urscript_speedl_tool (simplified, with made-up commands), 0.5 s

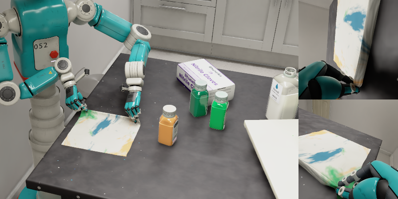R -186 871 1272, 61 79 -11, -17 0 -99, 0, tips 10 25 83, 13 33 83, 4 29 45, -7 27 40, -14 27 36. L -13 872 1224, 38 91 -20, 46 0 89, 0, tips 9 -28 83, 12 -36 84, 4 -29 45, -6 -27 40, -14 -27 36. Camera 888, 2 54 84, 100 -3 0

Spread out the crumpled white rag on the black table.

right: speedl(in_tool([-0.004, -0.010, 0.007, 0.00, 0.00, 0.00]), a=5)
right: rq_move(255)
right: set_thumb([0.000, 0.000, 0.000])
right: set_index([0.000, 0.000, 0.000])
right: set_middle([0.000, 0.000, 0.000])
right: set_ring([0.000, 0.000, 0.000])
right: set_little([0.000, 0.000, 0.000])
left: speedl(in_tool([0.005, 0.010, 0.006, 0.00, 0.00, 0.00]), a=5)
left: rq_move(255)
left: set_thumb([0.000, 0.000, 0.000])
left: set_index([-0.001, 0.001, -0.002])
left: set_middle([0.000, 0.000, 0.000])
left: set_ring([0.000, 0.000, 0.000])
left: set_little([0.000, 0.000, 0.000])
